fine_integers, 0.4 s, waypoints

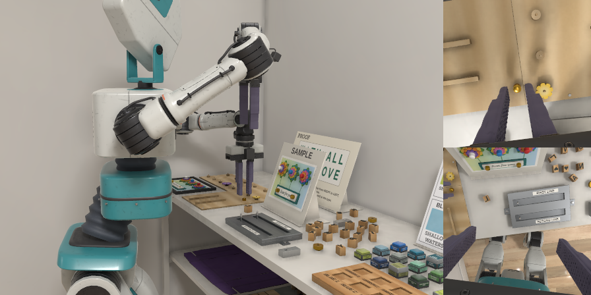R 371 31 304, 0 0 -100, 0 -100 0, 128. L 412 274 34, 0 0 -100, 96 28 0, 26. Base. Camera 59 -1370 448, 16 98 -15, 99 -16 0
37114,3106,30423,-31404,7,-11,12800,41211,27403,3421,18823,25146,-15,2563,0,0,0

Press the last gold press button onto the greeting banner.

37122,3103,30421,-31404,9,-11,12800,41214,27386,1848,18810,25140,-47,2563,-14,0,0
